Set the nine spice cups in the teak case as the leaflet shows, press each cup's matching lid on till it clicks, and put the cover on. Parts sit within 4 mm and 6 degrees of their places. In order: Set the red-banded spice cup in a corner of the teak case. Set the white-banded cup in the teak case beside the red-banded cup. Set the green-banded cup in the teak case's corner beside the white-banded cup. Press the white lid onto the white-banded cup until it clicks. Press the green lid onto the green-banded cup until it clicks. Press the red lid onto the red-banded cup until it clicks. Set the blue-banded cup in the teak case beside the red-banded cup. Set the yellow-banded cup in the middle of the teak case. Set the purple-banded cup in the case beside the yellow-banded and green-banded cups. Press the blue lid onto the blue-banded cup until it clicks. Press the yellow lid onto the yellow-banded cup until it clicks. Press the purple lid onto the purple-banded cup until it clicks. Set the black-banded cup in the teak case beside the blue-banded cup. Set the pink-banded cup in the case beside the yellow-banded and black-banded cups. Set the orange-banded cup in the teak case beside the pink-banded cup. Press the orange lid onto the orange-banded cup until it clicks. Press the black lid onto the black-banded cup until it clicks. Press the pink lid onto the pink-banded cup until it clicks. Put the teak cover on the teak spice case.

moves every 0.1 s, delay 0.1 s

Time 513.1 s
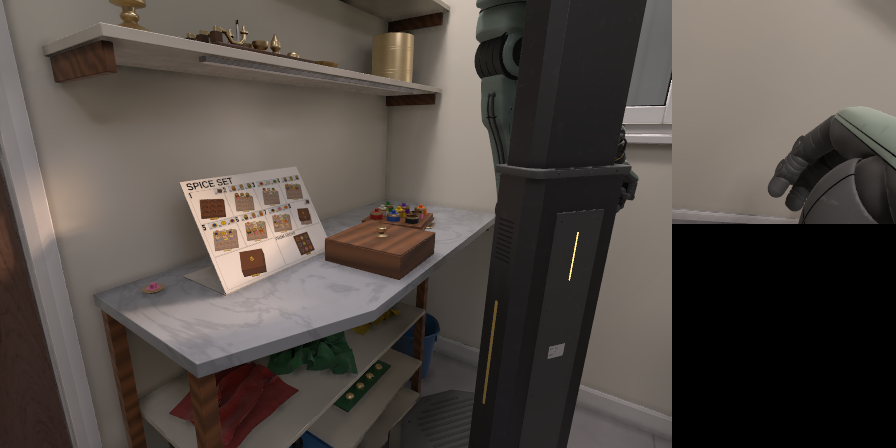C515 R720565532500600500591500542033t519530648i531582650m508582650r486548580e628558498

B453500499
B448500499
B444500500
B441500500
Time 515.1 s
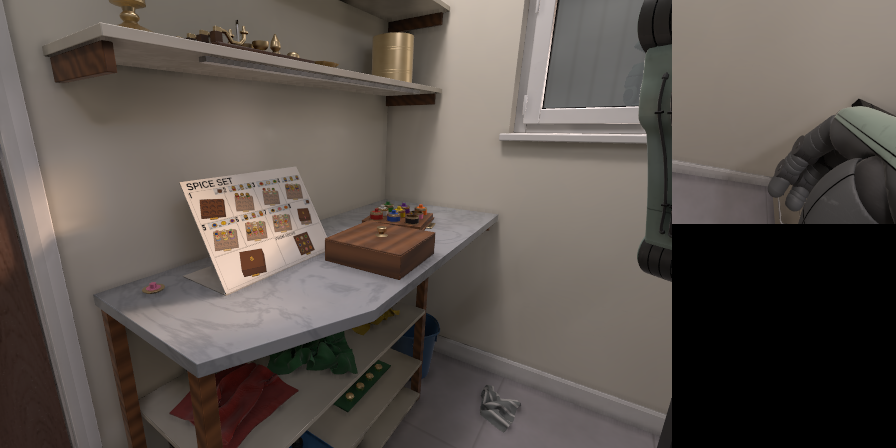C515 R748565443500600500591500543033t519530648i531582650m508582650r486548580e657558406

B508500519
B510500526
R499500501500499500500 B513500531
B516500537
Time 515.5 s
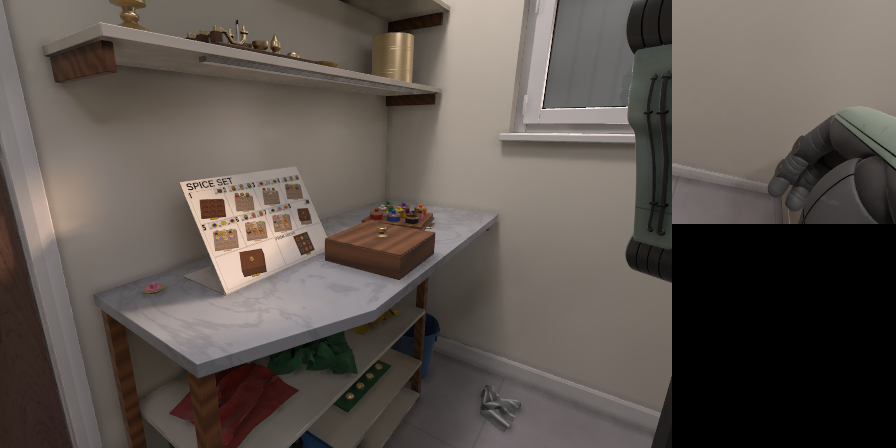C515 R743565453500600500588500548033t519530648i531582650m508582650r486548580e654558410

B518501543
B520501548
B521501551
B523501554
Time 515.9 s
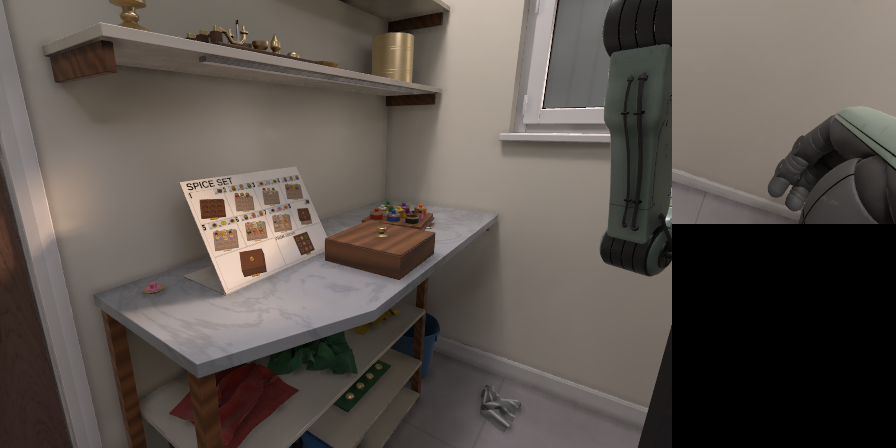C515 R729565475500600500580500560033t519530648i531582650m508582650r486548580e648558419

B525501558
B526501562
R499499501 B527502565
R499499500 B529502568
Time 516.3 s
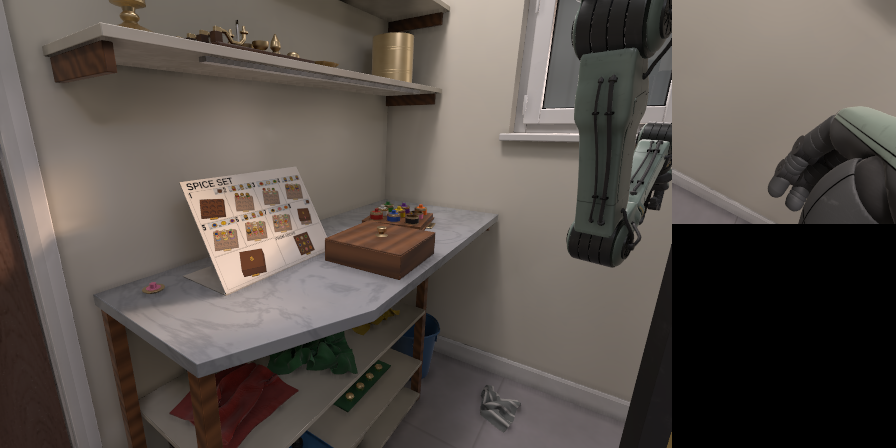C515 R707565500500600500568500574033t519530648i531582650m508582650r486548580e637558430

B529502567
B529502568
B529502568
B529502567
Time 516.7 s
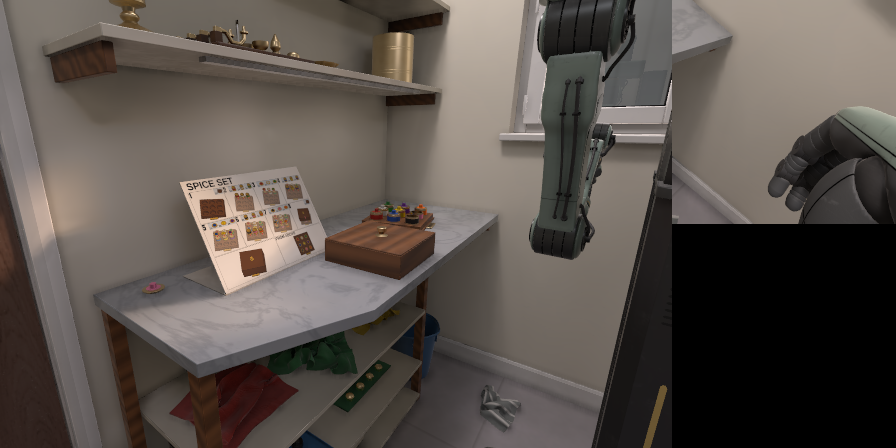C515 R675565523500600500551500586033t519530648i531582650m508582650r486548580e621558441

B528502566
B528502564
B527502562
B525502559
